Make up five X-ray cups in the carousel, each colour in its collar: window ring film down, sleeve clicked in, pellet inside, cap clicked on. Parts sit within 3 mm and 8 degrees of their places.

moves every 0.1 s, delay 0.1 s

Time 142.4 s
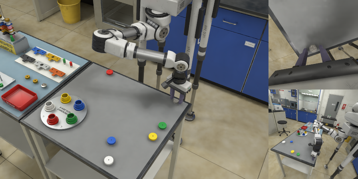C543 R547742487500600500426500567040e460674512

hold
hold
hold
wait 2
R500494500
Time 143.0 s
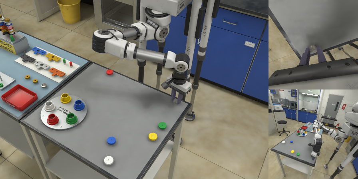C543 R547742487500600500426500567024e460674512

R497488500
R482485498e487499516
R466485497
R454489496
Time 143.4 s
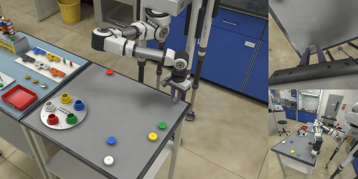C543 R542738486500600500426500567024e455674518

R449493496
R446496495
R446497495
R446497496
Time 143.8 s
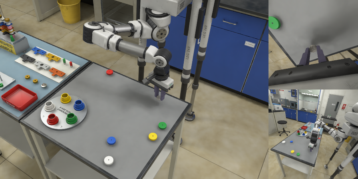C543 R520735484500600500426500567024e444676537

R446497496
R446497495
R446497495
R446496496
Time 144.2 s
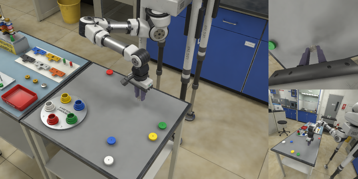C543 R497733482500600500425500567024e438678553

R446496496
R446497495
R446497495
R446497495
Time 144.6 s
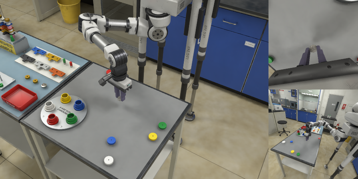C543 R474732479501600500425501567024e436680563

R447496496
R447496496500500501500
R446496495
R446497495
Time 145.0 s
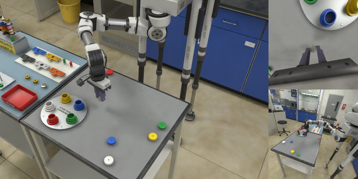C543 R452730477501600500425500567024e436681566

R446497496
R446497496
R446496495
R446496495
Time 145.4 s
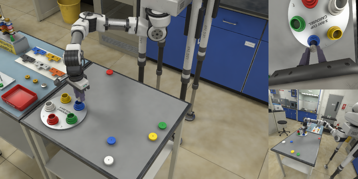C543 R428729475501600500425501567024e436681564

R447496495
R449497495
R453499495500500502500
R464503497
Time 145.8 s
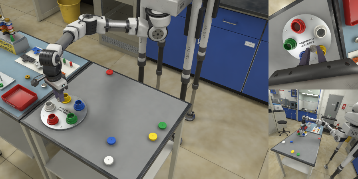C543 R406728473501600500425501567024e437681556

R477505498
R489504498
hold
hold
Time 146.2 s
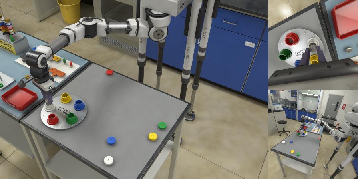C543 R398730472500600500425500567024e438682553

R500500500
hold
R500504499
R500507499
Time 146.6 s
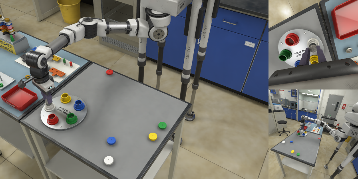C543 R398730472500600500426500567024e438682553

R500508499
R500506500
R500505500
R500504500
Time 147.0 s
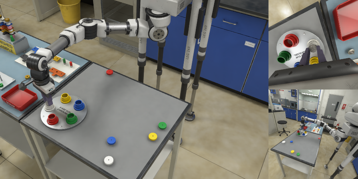C543 R398733472500600500426500567024e437683553

hold
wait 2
R500500500500500500509
hold
hold
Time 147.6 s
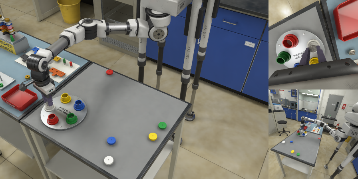C543 R398734472500600500426500567027e437684553

hold
R500499500
R500497500
R507493496500500500517
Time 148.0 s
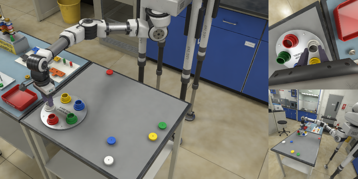C543 R398733472500600500426500567033e437683553

R521489488
R533489479
R540495474
R544500472
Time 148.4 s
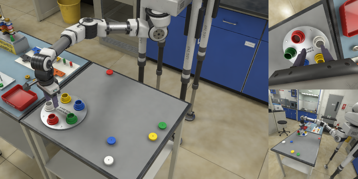C543 R408729466500600500426499567050e438681550

R545502472499500499500
R545503472
R545503472
R545503472
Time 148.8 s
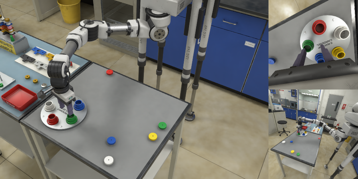C543 R427730454500600500426500567050e440681542

R544503473
R544503473
R545503473
R545503472
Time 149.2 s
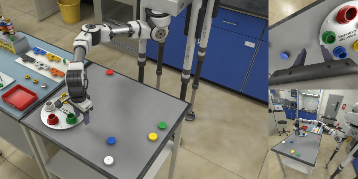C543 R446731443500600500426500567050e445681532

R544503472
R543504473
R541505475
R533508479
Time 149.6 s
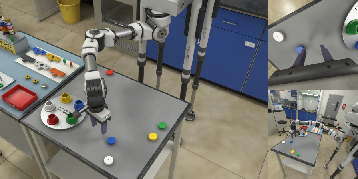C543 R465733432500600500426500567050e452682520

R522511486
R511509493
R504504498
R501501499
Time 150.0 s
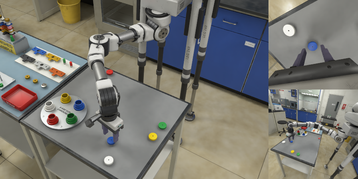C543 R473737427500600500426500567050e455683515

hold
hold
R500507500
R500514500
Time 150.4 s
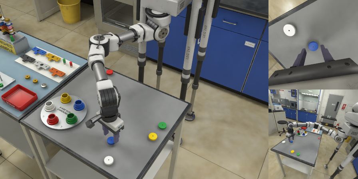C543 R473738426500600500426500567050e455684515

R500515500
R500509500500500500482
R500504500
R500502500
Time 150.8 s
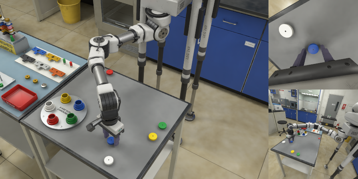C543 R473742426500600500426500567050e455686515

hold
hold
hold
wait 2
R500494500
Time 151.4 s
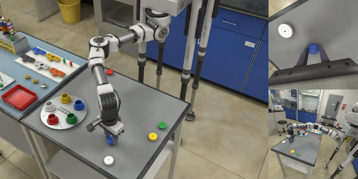C543 R473742426500600500426500567035e455686515

R498488502
R490484512
R480483524
R472485532e479496532
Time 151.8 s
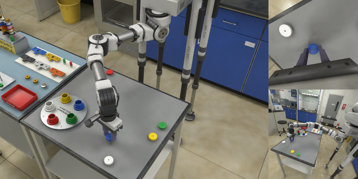C543 R469736431500600500426500567035e451683520

R470489536
R469492538
R468492539
R467492538
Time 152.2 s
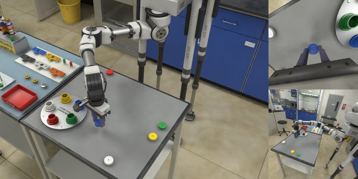C543 R455732447500600499426500567035e443682537

R467492538
R468493538
R468493538
R470494536
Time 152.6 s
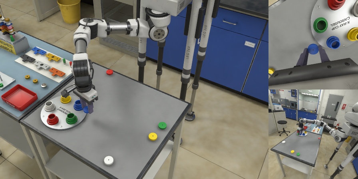C543 R441729463500600499426500567035e438681553

R473496533
R479500525501500500500
R486503516
R493503507
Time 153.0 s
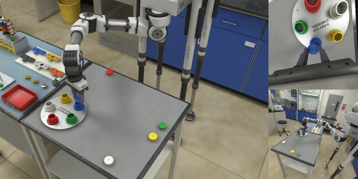C543 R432728474500600500425500567035e436681564

hold
hold
hold
R501505500
R501509500
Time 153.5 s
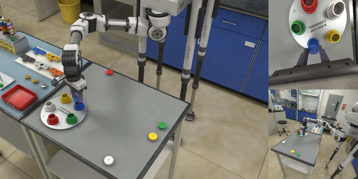C543 R432729474500600500426500567035e436681564

R500509500
R500506500
R500505500
R500504500
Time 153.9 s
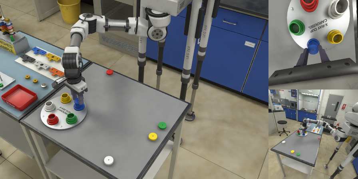C543 R432732474500600500426500567035e436683564

hold
R500501500
hold
hold
R500501500500500500510
R500501500500500500508
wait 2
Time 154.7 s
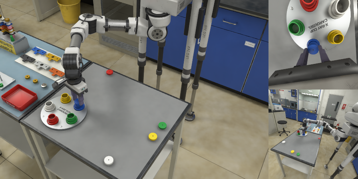C543 R432733474500600500426500567041e436683564

hold
hold
R500497500
R500492500
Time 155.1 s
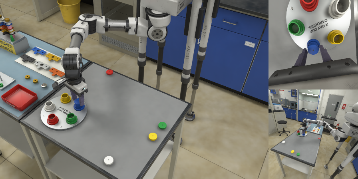C543 R432733474500600500426500567043e436683564

R500490500
R500493500
R500497500500500500477
R500501500
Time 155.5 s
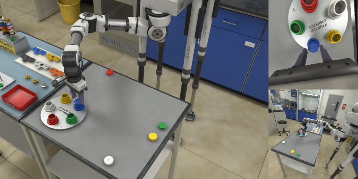C543 R432730474500600500426500567043e436681564

R500502500
hold
hold
hold
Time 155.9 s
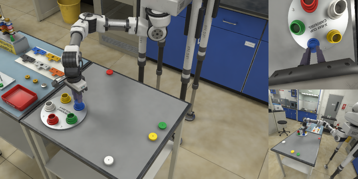C543 R432730474500600500426500567020e436682564

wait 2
R500503500
R500506500
R500509500
R500512500
R500515500
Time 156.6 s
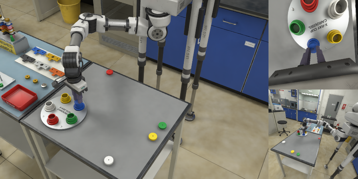C543 R432731474500600500426500567020e436682564

R500517500
hold
hold
R500506500
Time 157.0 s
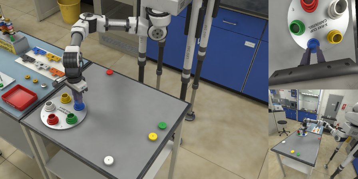C543 R432731474499600499426500567020e436683564

R502497500501500499530
R510496497
R520496494
R533500490
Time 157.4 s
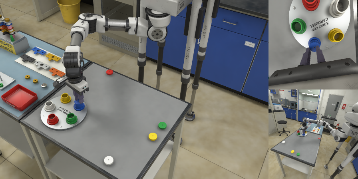C543 R436730473500600500426500567021e436681563

R543502487
R550502485
R552502485e503502478
R553502485
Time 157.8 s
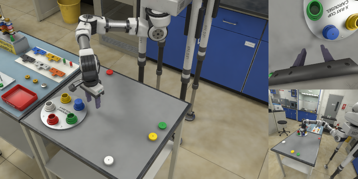C543 R456731468500600500426500567050e437681556

R553502484
R553502484
R552503485
R552503485
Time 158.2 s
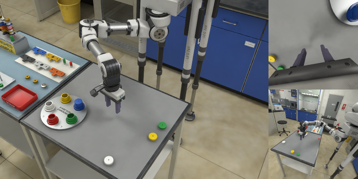C543 R478732461499600500426499567050e440680543

R553502485
R553502484
R552502484
R552502485
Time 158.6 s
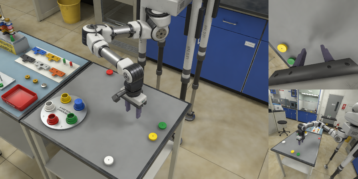C543 R501733455499600500426499567050e447679528

R552502485
R550503485
R546505486
R534507490
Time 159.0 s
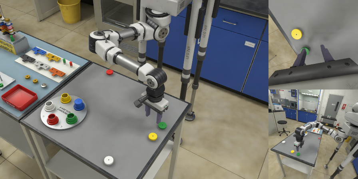C543 R522734449499600500426499567050e458679513

R522508494
R511505497
hold
R500500500
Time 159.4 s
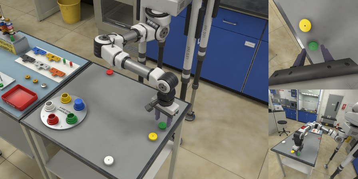C543 R528736447499600500426499567050e462680509

hold
R499501500
R500508500
R500515500
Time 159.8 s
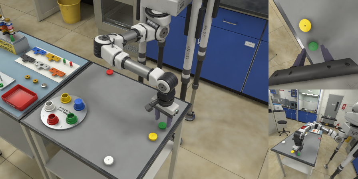C543 R528738448500600500426500567050e461680509

R499514500
R499509500500500500482
R500504500
R500502500
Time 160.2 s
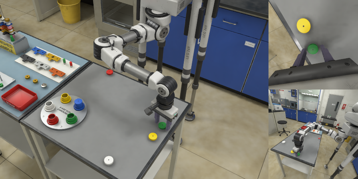C543 R528742448500600500426500567050e461682509

R500501500
hold
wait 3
R500495500
R498489500
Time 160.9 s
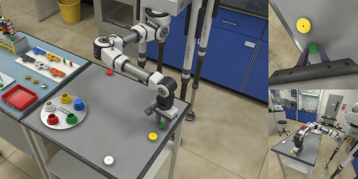C543 R528742448500600500426500567035e461682509

R483484501
R467484502
R455487503
R450491504
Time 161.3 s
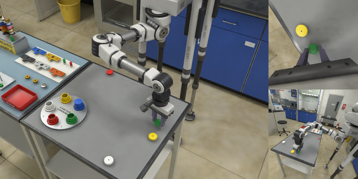C543 R519736448500600500426500567035e456679516

R447494504
R446495504
R447496504
R447495504
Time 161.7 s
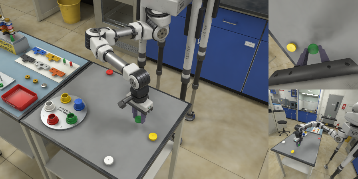C543 R496733449500600500426500567035e448679527

R447495504
R447495504
R447495504
R447495504
